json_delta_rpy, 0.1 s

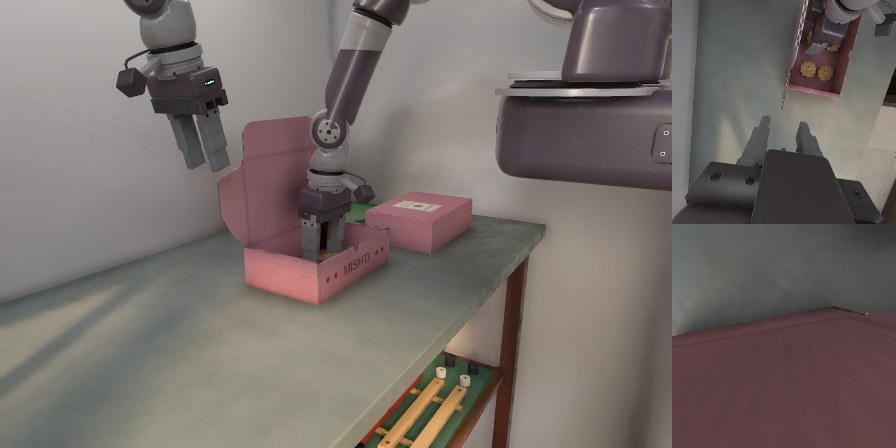R 477 0 22, 9 0 -100, 1 -100 0, 63. L 523 211 216, 0 -26 -97, -100 -2 0, 39. Base. Camera -18 678 318, 54 -79 -28, -83 -56 -1

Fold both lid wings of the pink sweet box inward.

{"right": {"position": {"x": -1.4, "y": 0.2, "z": 11.4}}, "left": {"position": {"x": 0.4, "y": 0.0, "z": -0.2}}}
